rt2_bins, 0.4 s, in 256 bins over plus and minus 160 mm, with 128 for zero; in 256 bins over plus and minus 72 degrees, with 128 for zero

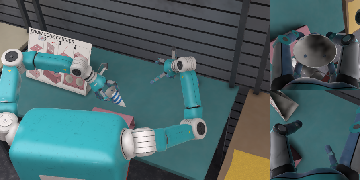R 571 -302 248, 51 56 -65, -23 -64 -73, 75, tips 0 -44 124, 96 0 109, 0 44 123, -96 0 109. L 367 -82 258, 0 -61 -79, 24 -77 59, 64, tips 0 39 123, 38 0 123, 0 -38 123, -38 0 123. Base. Camera -785 -452 1536, 67 15 -72, 15 -99 -7

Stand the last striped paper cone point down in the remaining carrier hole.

0 172 90 108 101 123 127 104 128 128 128 128 128 128 128 128 128 128 128 128 115 114 108 157 129 127 156 128 128 128 128 128 127 128 128 128 127 128 128 128 128 128
